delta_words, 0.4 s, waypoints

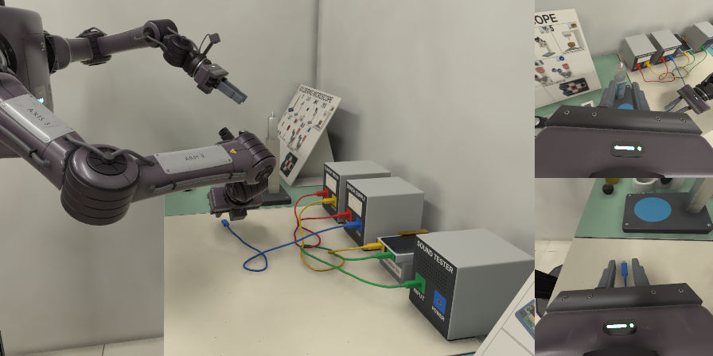R -96 395 1006, -28 60 75, 94 0 35, 29. L -72 155 1227, 80 57 -18, -21 0 -98, 28. Base. Camera 433, 0 30 96, 100 0 0

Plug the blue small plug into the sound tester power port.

R left 1 down 23 away 3 tipaway 0 L right 0 B500500500
